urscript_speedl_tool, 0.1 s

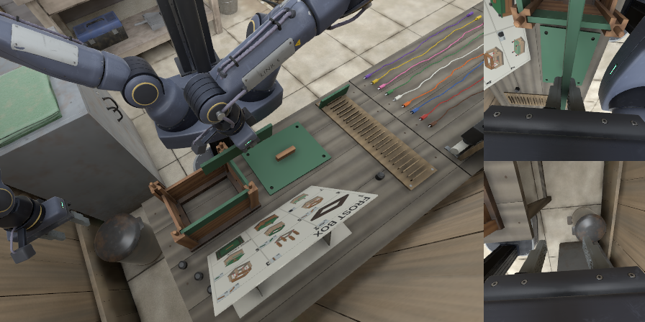R -494 576 122, 0 100 0, -84 0 -54, 56. L -23 515 329, 29 94 19, -54 0 84, 8. Base. Camera 777, -8 88 46, 100 9 0

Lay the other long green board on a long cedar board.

speedl(in_tool([0.000, 0.000, 0.000, 0.00, 0.00, 0.00]), a=5) # right
rq_move(124) # right
speedl(in_tool([0.192, 0.123, -0.075, 0.00, 0.00, 0.00]), a=5) # left
rq_move(254) # left
set_base([0.000, 0.000, 0.00])
